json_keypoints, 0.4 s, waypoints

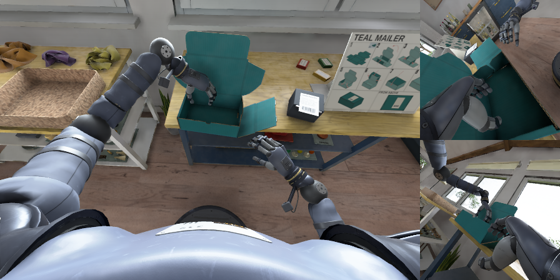R 387 -147 779, 59 61 -53, 37 38 85, 62, tips 15 8 125, 21 85 125, 4 85 126, -13 86 122, -27 88 109. L 575 65 841, 7 -2 -100, 2 100 -2, 60, tips 15 -10 124, 21 -84 125, 4 -84 125, -13 -85 122, -27 -87 109. Base. Head 3 59. Camera 118 4 1288, 52 3 -85, 5 -100 0
{"right": {"points": [316.8, -220.9, 843.3, 371.9, -163.2, 744.6, 402.2, -131.7, 814.3], "thumb": [14.9, 8.1, 124.6], "index": [21.3, 85.3, 125.3], "middle": [3.9, 85.4, 125.6], "ring": [-12.6, 86.2, 121.8], "little": [-27.5, 88.0, 109.3]}, "left": {"points": [566.8, 68.2, 960.6, 576.3, 105.2, 840.1, 574.4, 25.4, 841.8], "thumb": [15.2, -9.5, 124.1], "index": [21.0, -84.3, 125.4], "middle": [4.1, -84.3, 125.3], "ring": [-12.6, -84.8, 121.6], "little": [-27.4, -86.8, 109.0]}, "base": [0.0, 0.0, 0.000], "head": [0.054, 1.023]}

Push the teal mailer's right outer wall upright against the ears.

{"right": {"points": [315.2, -232.3, 790.3, 384.1, -165.9, 707.1, 406.4, -144.5, 783.1], "thumb": [15.1, 7.5, 124.5], "index": [21.3, 85.5, 125.3], "middle": [4.5, 84.8, 125.3], "ring": [-12.6, 86.0, 121.5], "little": [-27.8, 87.2, 109.3]}, "left": {"points": [568.4, 69.2, 900.1, 578.1, 106.2, 779.5, 575.5, 26.4, 781.3], "thumb": [14.6, -10.0, 124.2], "index": [21.0, -84.2, 125.4], "middle": [4.1, -84.5, 125.3], "ring": [-12.6, -85.0, 121.6], "little": [-27.3, -86.5, 109.0]}}
